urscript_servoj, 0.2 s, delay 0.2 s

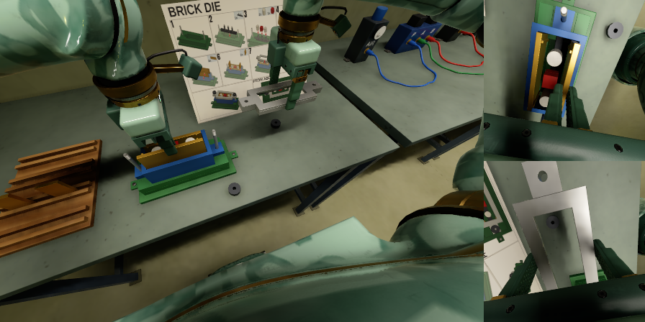R joints 124 52 -98 110 -113 114 -70, 482 -241 146, 0 0 -100, -100 0 0, 80. L joints 112 22 -83 112 142 -118 42, 418 43 136, 0 0 -100, -100 -1 0, 8. Torso joints 229. Base. Camera 180 -25 398, 50 -18 -85, -35 -94 0
servoj([2.1621, 0.9002, -1.7140, 1.9179, -1.9698, 1.9984, -1.2241]) # right
rq_move(70) # right
servoj([1.9594, 0.3788, -1.4539, 1.9569, 2.4751, -2.0614, 0.7307]) # left
rq_move(237) # left
set_torso([0.229])
set_base([0.000, 0.000, 0.0000])

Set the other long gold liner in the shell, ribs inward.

servoj([2.1672, 0.9005, -1.7124, 1.9186, -1.9681, 2.0034, -1.2257]) # right
rq_move(93) # right
servoj([1.9063, 0.3776, -1.4748, 1.9854, 2.4008, -2.0340, 0.7357]) # left
rq_move(255) # left
